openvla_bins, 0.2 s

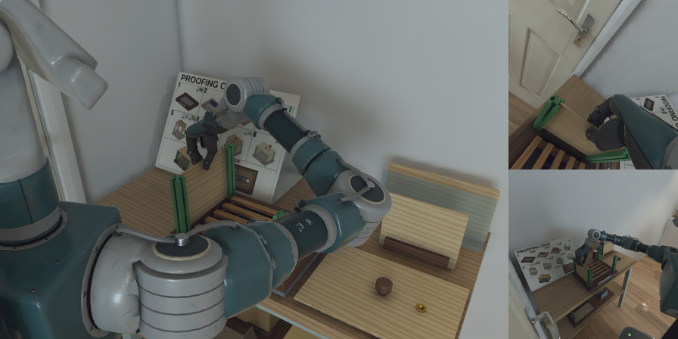R -118 -13 1020, -4 85 53, -84 -31 44, 0, tips 15 39 124, 23 54 125, 6 53 125, -10 43 56, -22 41 51. Base. Camera 662, -1 -87 -49

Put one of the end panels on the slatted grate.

128 130 130 128 128 128 0 128 128 128 128 128 128 128 128 128 128 128 128 128 128 128 128 128 128
